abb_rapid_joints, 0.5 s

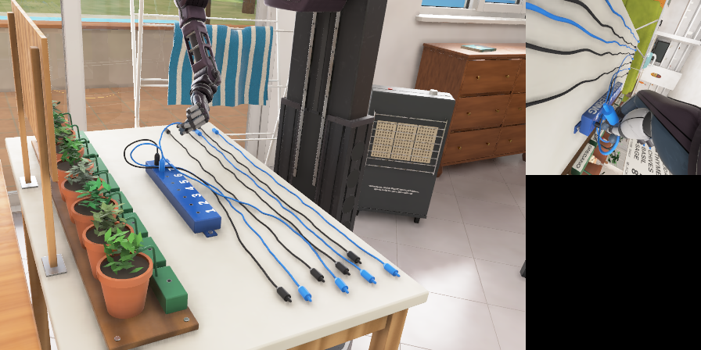R joints -4 62 -78 102 -105 -39 66, 253 -194 85, 87 -5 -48, 3 100 -4, 0, tips 12 44 103, 22 43 106, 4 33 101, -8 36 47, -18 35 42. Torso joints 841. Base. Camera 1025 857 536, -66 -63 -40, -72 69 9
MoveAbsJ [-3.9,62.4,-78.3,102.2,-105.3,-39.4,66.1], vmax, fine, tool0;
g_MoveTo 0.0;
Set_thumb [12.2,44.2,103.1];
Set_index [21.6,43.2,105.9];
Set_middle [4.2,32.6,101.1];
Set_ring [-8.1,35.9,46.7];
Set_little [-18.3,35.3,42.5];
Set_torso [841.3];
Set_base [0.0,0.0,0.0];

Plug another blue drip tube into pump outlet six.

MoveAbsJ [12.1,65.3,-93.8,80.4,-139.2,-43.8,110.6], vmax, fine, tool0;
Set_thumb [15.4,62.4,94.2];
Set_index [16.1,28.7,99.7];
Set_middle [4.2,29.3,99.9];
Set_ring [-8.2,35.5,46.4];
Set_little [-17.8,34.5,43.2];
Set_base [0.1,-0.2,0.0];
